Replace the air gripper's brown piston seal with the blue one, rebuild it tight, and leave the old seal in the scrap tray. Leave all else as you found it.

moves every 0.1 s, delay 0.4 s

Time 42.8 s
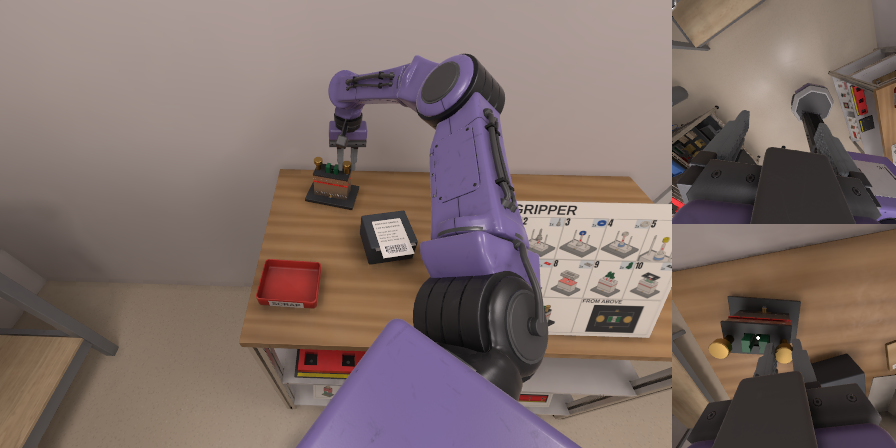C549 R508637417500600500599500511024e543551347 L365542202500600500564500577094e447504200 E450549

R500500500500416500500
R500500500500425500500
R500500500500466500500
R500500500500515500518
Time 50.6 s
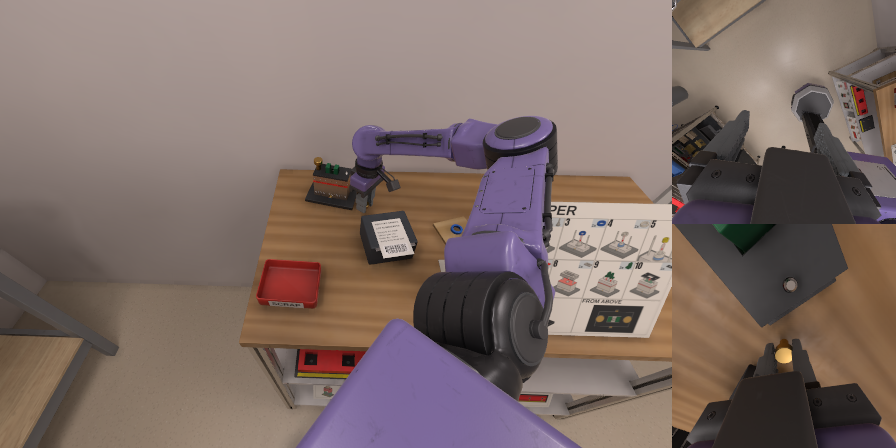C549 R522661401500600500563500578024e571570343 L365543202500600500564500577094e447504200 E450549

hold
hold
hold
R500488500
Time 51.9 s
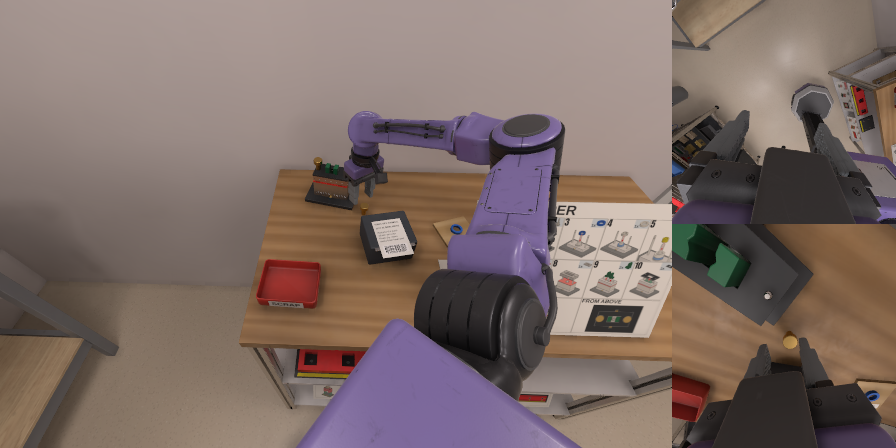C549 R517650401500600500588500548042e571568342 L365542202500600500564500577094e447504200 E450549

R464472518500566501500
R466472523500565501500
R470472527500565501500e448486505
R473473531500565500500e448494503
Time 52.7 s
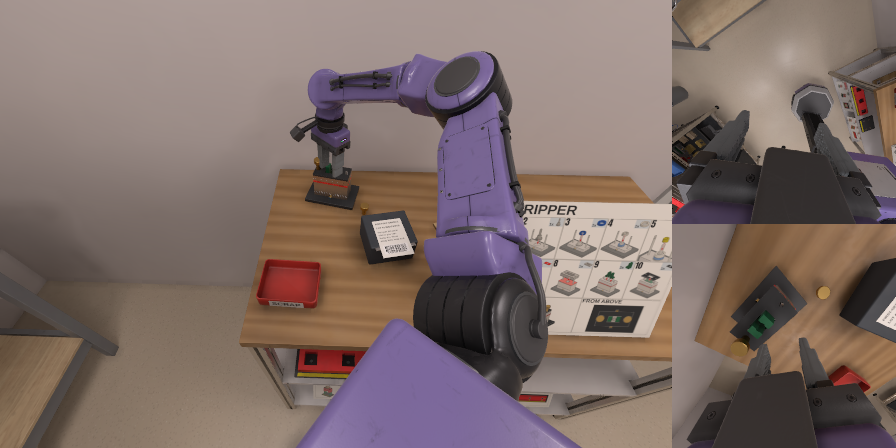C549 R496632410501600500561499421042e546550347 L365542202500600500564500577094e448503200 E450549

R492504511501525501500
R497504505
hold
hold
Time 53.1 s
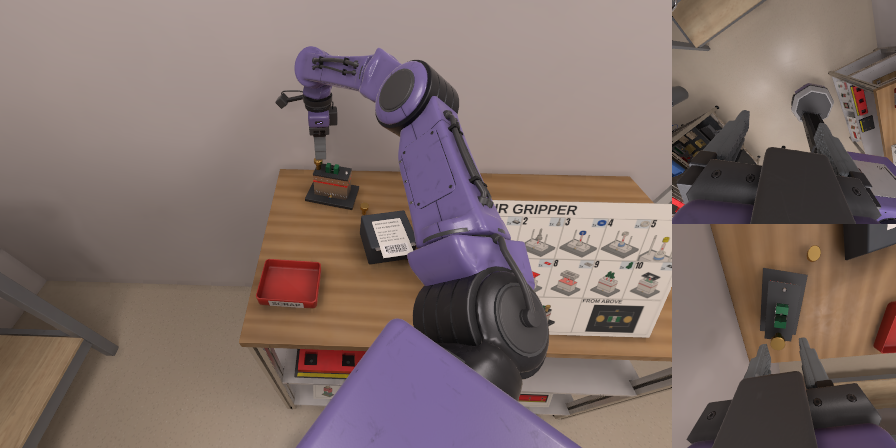C549 R490626420501600499500499400042e529553348 L365542202500600500564500577094e448503200 E450549

hold
hold
hold
hold
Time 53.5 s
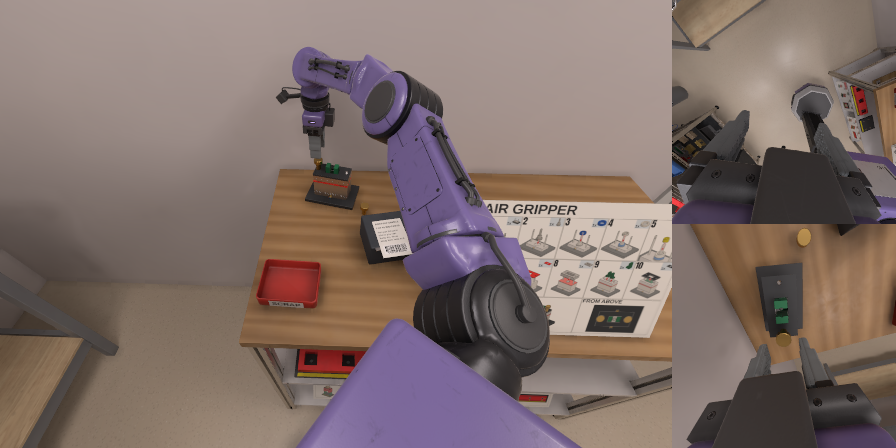C549 R488627422500600500484500401042e524557348 L365542202500600500564500577094e447504200 E450549

hold
R500514500
R500527501
R500531501
R500525501
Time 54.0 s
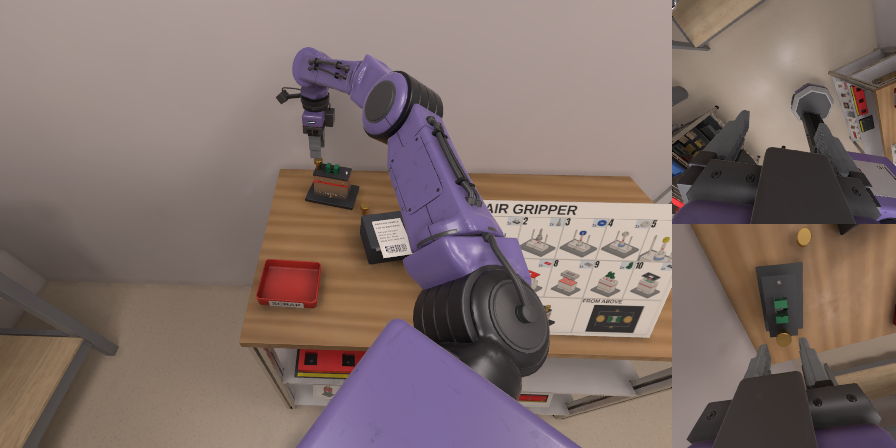C549 R488627422500600500484500401042e524556348 L365542202500600500564500577094e447504200 E450549

R500514500500500500500
hold
R500502499
hold
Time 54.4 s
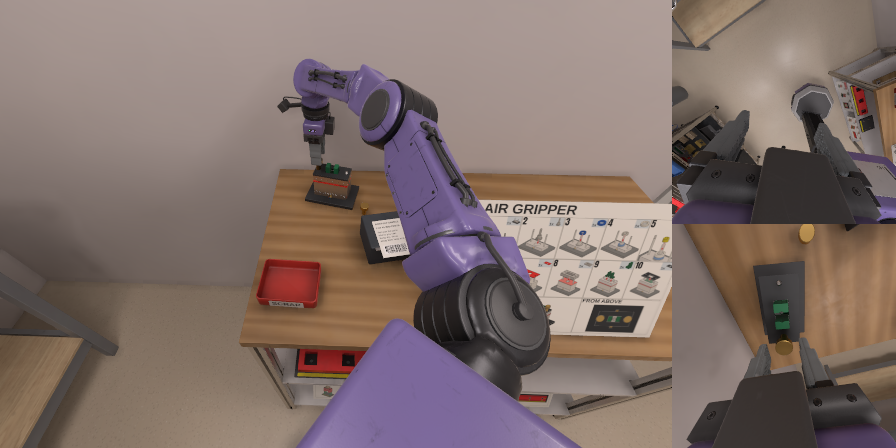C549 R488634423500600500484500401042e523559349 L365542202500600500564500577094e447504200 E450549

R500500500500500500474
hold
hold
R500500500
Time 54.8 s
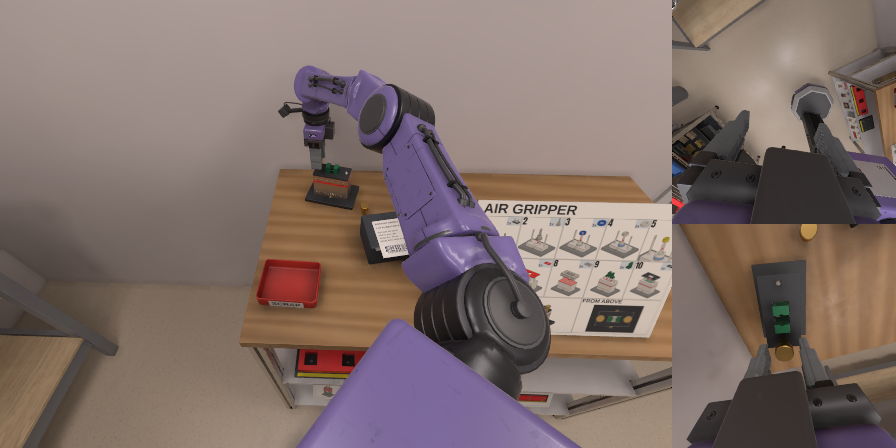C549 R488637422500600500484500401042e523561349 L365542202500600500564500577094e447504200 E450549

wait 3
R500500500500475500500
R500500500500450500500
R500500500500429500500
R500500500500421500500
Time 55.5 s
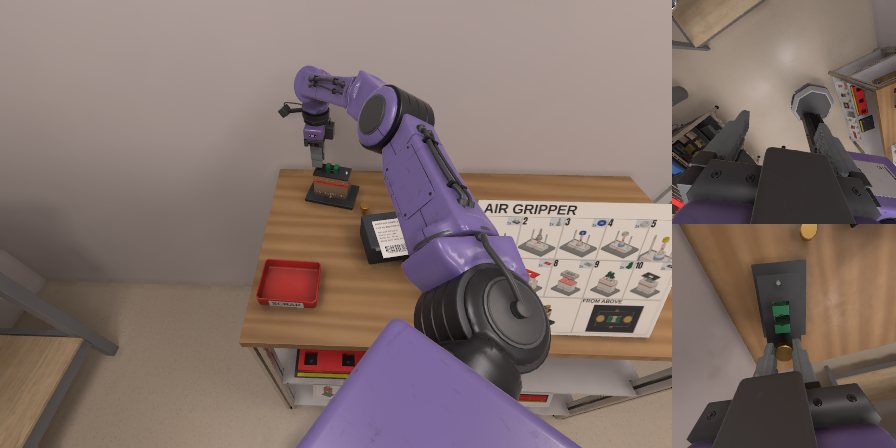C549 R488637423500600500484500401024e523561349 L365542202500600500564500577094e447504200 E450549

R500500500500418500500e506506503
R500500500500417500500
R500500500500417500500
R500500500500417500500
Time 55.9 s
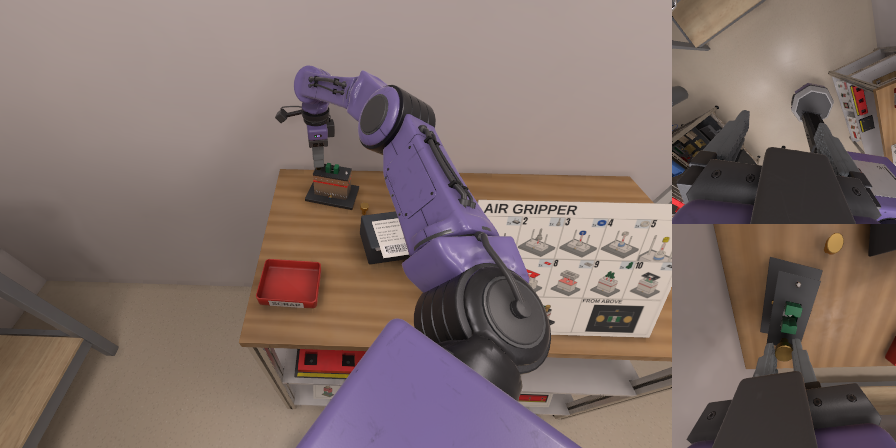C549 R488637423500600500523500403024e523562349 L365542202500600500564500577094e447504200 E450549

R500500500500417500500
R500500500499416500500e506508501
R500500500499416500500 Le500500500
R500500500499416500500
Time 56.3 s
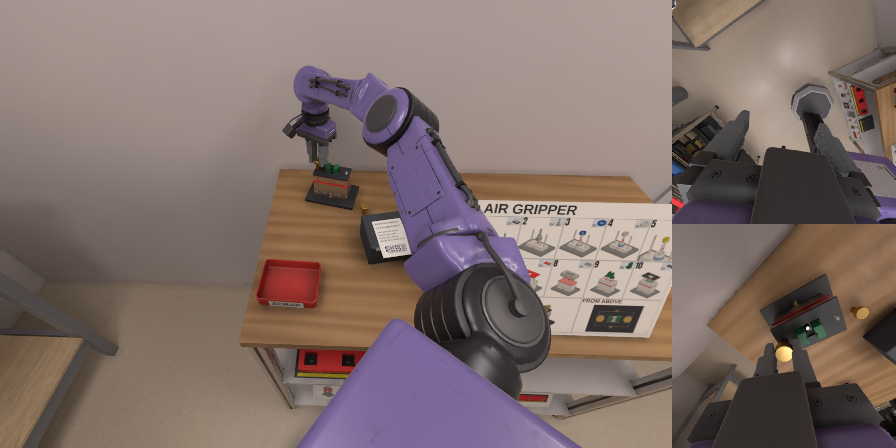C549 R488637423500600500590500456024e525563350 L365542202500600500564500577094e447504200 E450549

R501500500500417500500
R501500500500417500500
R500500500500417500500
R500501500500425500500
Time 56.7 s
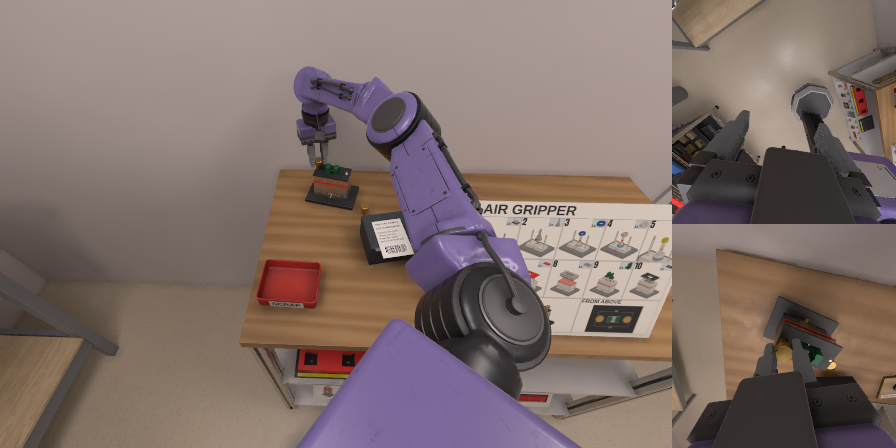C549 R488637423500600500590500543024e527566350 L365543202500600500564500577094e447504200 E450549

R500501500500466500500
R500501500500514500517
R500501500500553500500
R500500500500572500500
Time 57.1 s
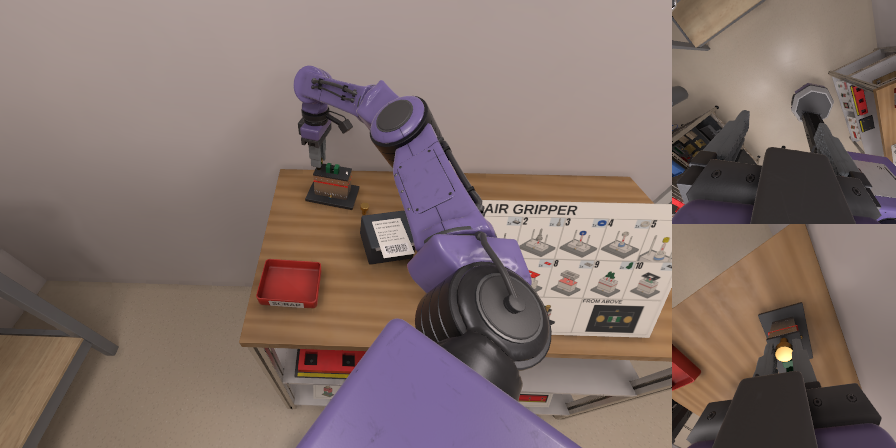C549 R488637423500600500523500597024e528567350 L365542202500600500564500577094e448504200 E450549

R500499500500580500500e497497499
R500499500500582500500
R500499499500583500500
R500500500500584500500
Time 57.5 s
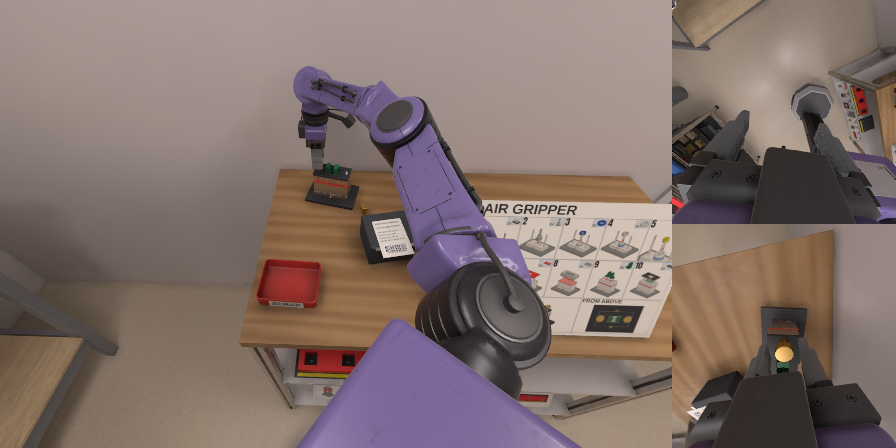C549 R488637423501600500512500599041e528567350 L365542202500600500564500577094e447504200 E450549

R500500500500584500500
R500500500501584500500
R500499500501583500500
R500499500500583500500e496497499
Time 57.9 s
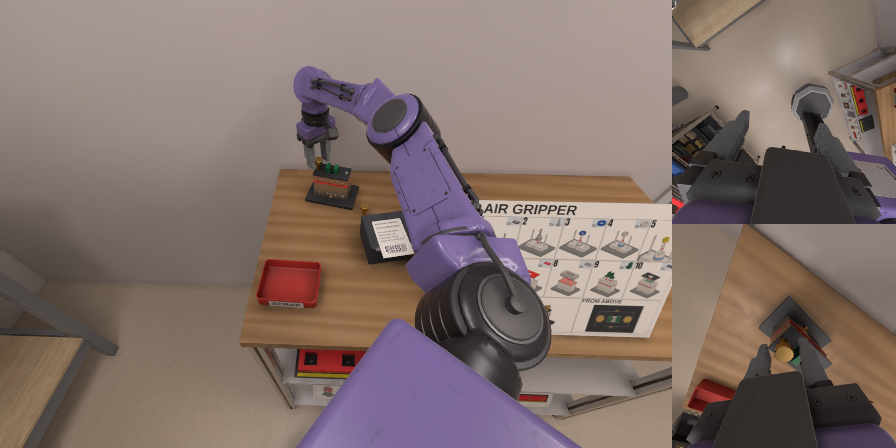C549 R488637423500600500583500556041e527566350 L365542202500600500564500577094e447504200 E450549

R501499500500583500500
R500500500500584500500
R500500500500584500500
R500500500500575500474
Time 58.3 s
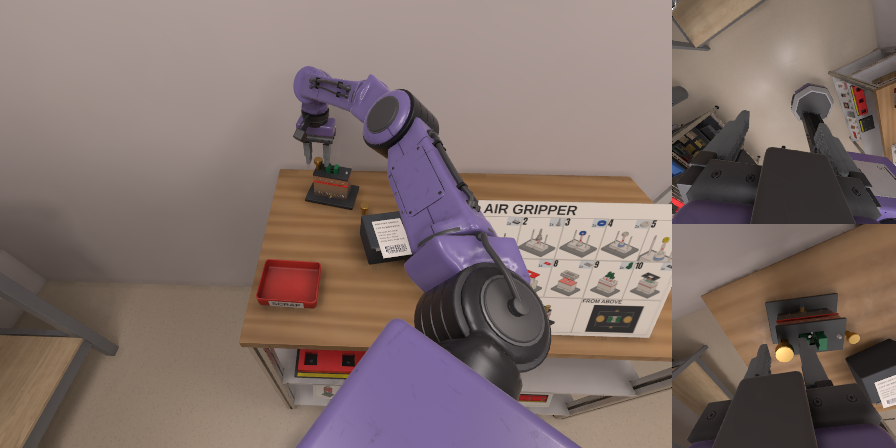C549 R488637423500600500595500469041e525563350 L365542202500600500564500577094e447503200 E450549

R500499500500534500500
R500499500500485500500
R500499500500447500500e506504502
R500499500500427500500
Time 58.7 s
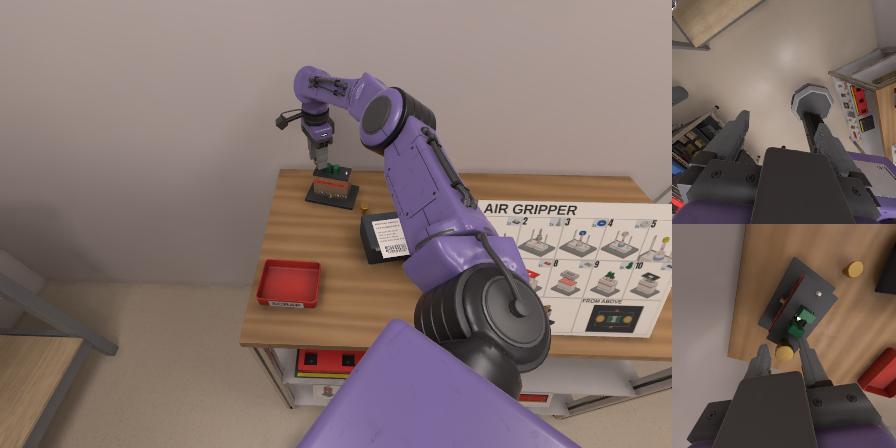C549 R488637422500600500536499407041e523562349 L365542202500600500564500577094e447503200 E450549

R500499500500420500500
R500499500500417500500
R500499500500417501500
R500499500500416500500
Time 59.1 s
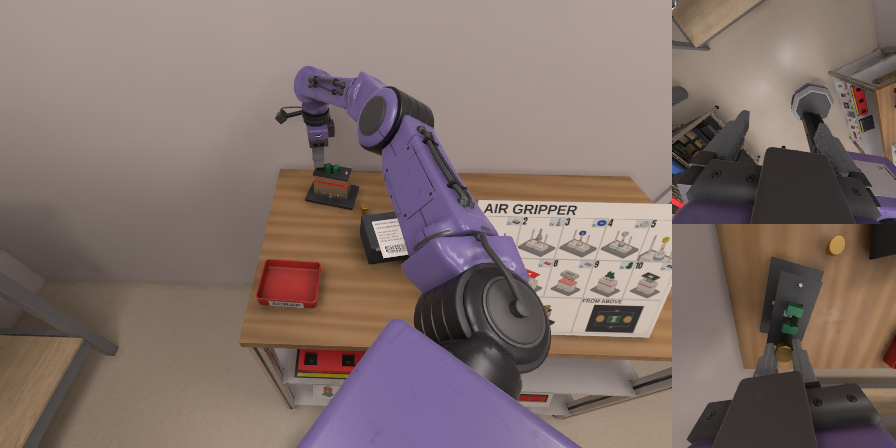C549 R488637423500600500525499403024e523562349 L365542202500600500564500577094e447504200 E450549

R500499500500417500500
R500499500500417500500e506506502
R500499500499417500500
R500499500499416500500
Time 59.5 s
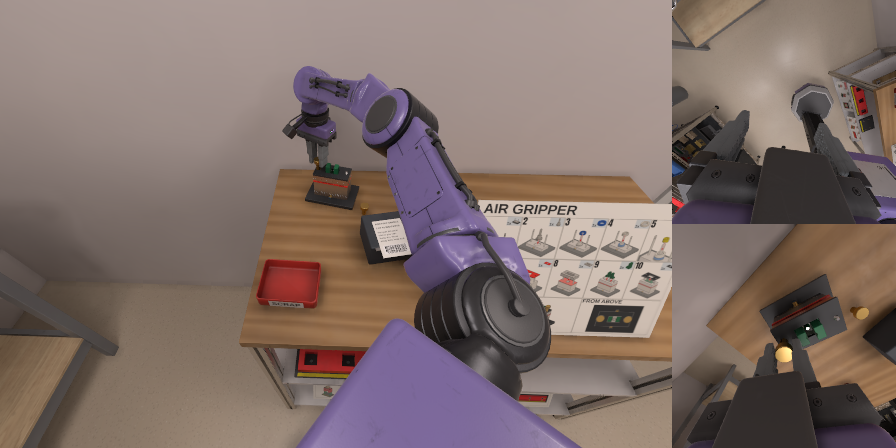C549 R488637423501600500590499456024e525563350 L365542202500600500564500577094e447504200 E450549

R500499500499416500500
R500500500500416500500
R501500500500416501500
R501500500500421501500e507506502
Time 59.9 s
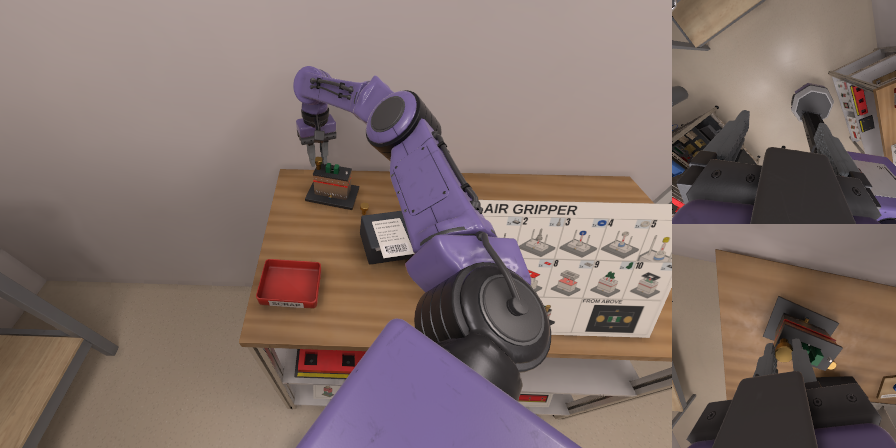C549 R488637423500600500590500543024e527565350 L365542202500600500564500577094e447504200 E450549

R501500500500441500500
hold
R501500500500485500500
hold
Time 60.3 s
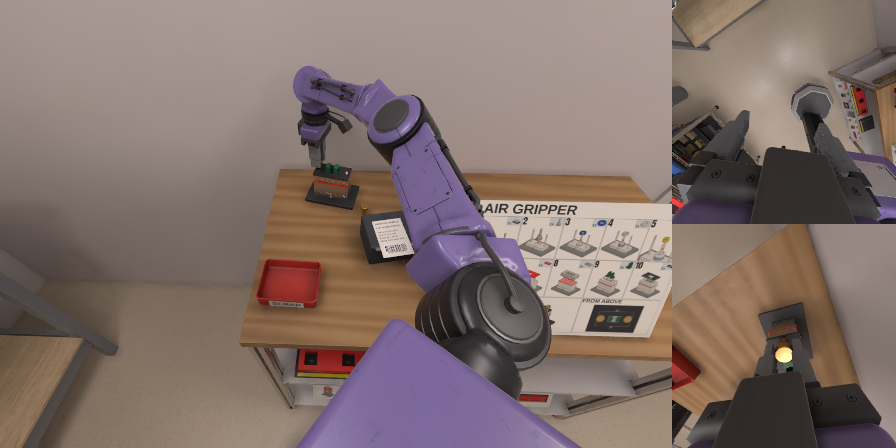C549 R488637423501600500523500597024e528566350 L365542202500600500564500577094e447504200 E450549

hold
hold
hold
R500500500500525500518
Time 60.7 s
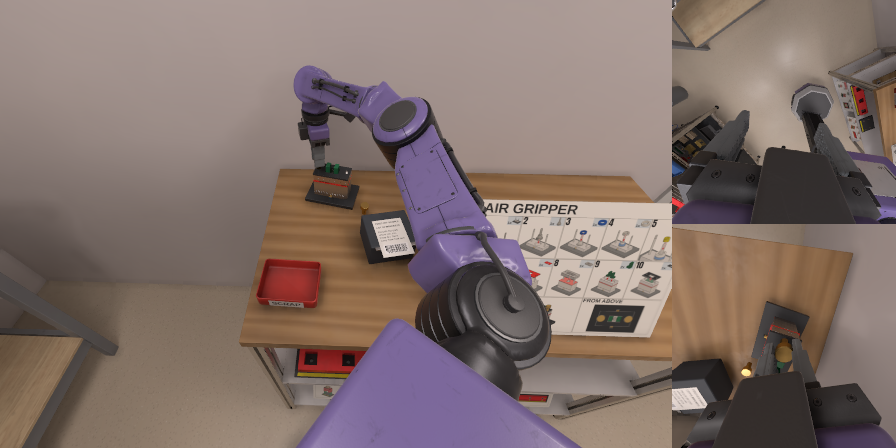C549 R488636423500600500473500596024e529567351 L365542202500600500564500577094e447504200 E450549

R499500500500550500500
R498499500500570500500
R499499500500579500500
R499499500500582500500
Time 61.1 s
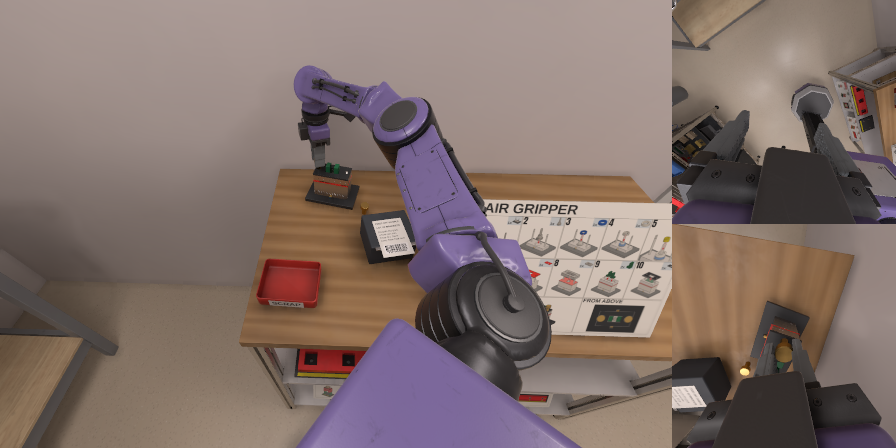C549 R488636423500600500472500596027e529567351 L365542202500600500564500577094e447504200 E450549

R500500500500583500500e497497499
R500500500500583500500
R500500500500583500500
R500500500500584500500
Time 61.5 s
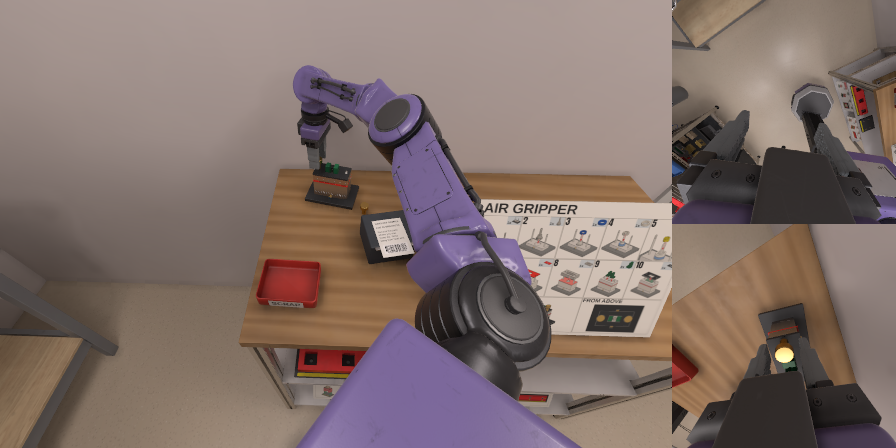C549 R488636423500600500542500591042e528566350 L365542202500600500564500577094e447503200 E450549

R500499500500584500500
R500499500500584500500
R500499500500583500500e496497499
R500500500500583500500
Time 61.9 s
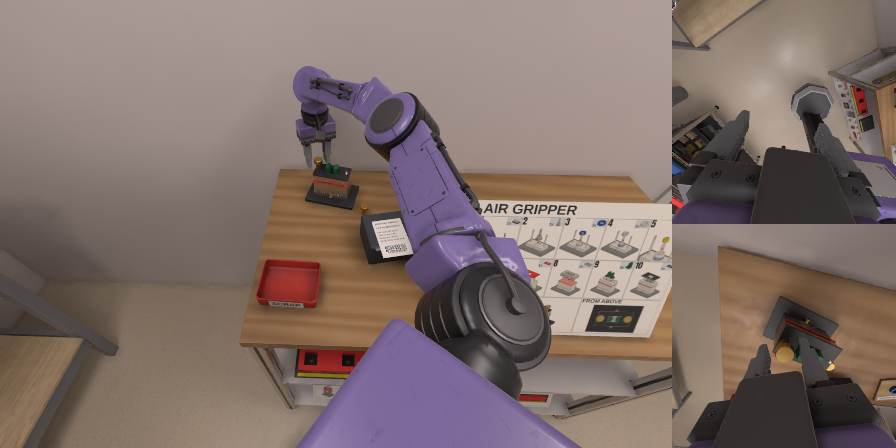C549 R488637423500600500597500525042e526565350 L365542202500600500564500577094e447504200 E450549

R500500500500583500500
R500500500501584500500
R500499500500576500474
R500499500500534500500
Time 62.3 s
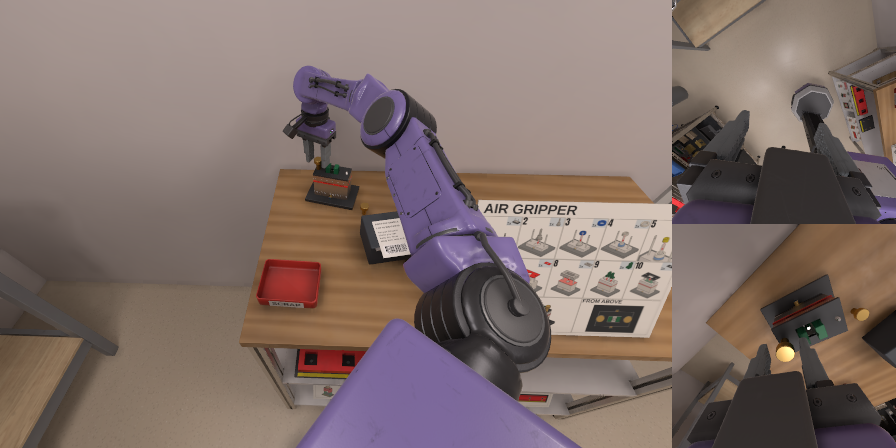C549 R488637423500600500580500440042e524564350 L365542202500600500564500577094e447503200 E450549

R500499500500485500500
R500500500500446500500e506504502
R500500500500427500500
R500500501500419500500
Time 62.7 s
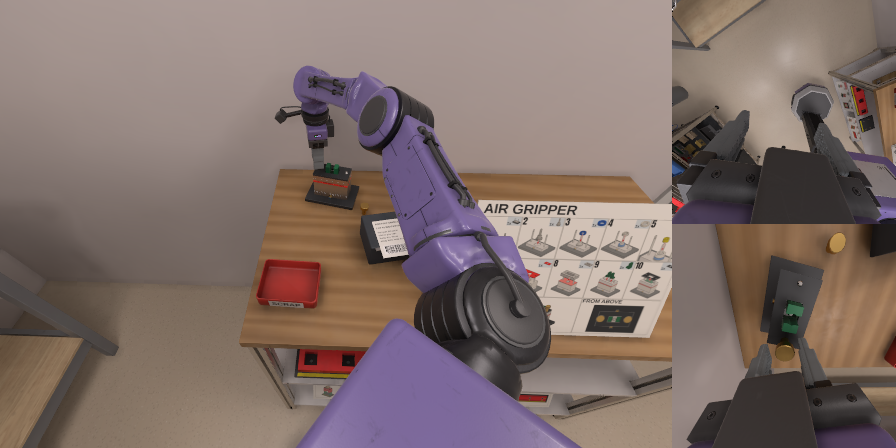C549 R488637423500600500507500400026e523562349 L365542202500600500564500577094e447504200 E450549

R500500501500417500500
R500500501500416500500
R500500501500416500500
R500500502500415500500
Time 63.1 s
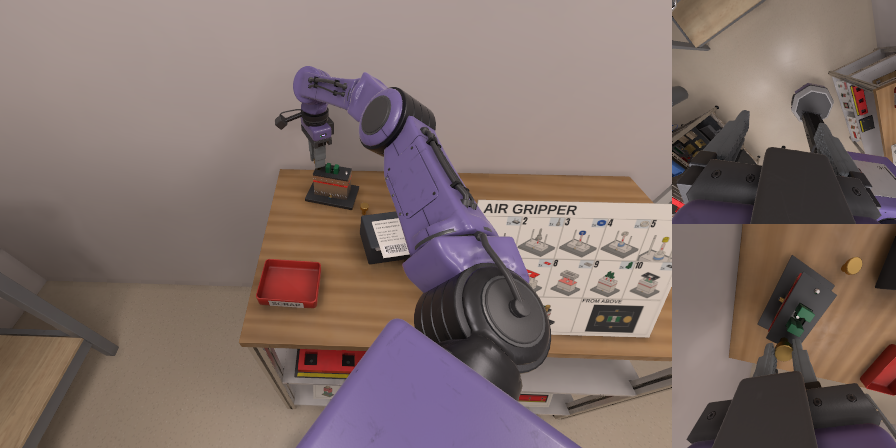C549 R488637422500600500553500415025e524563349 L365542202500600500564500577094e447504200 E450549

R500500502500415500500e506507502
R499500502500415500500
R499500502500415500500
R499500502499416500500
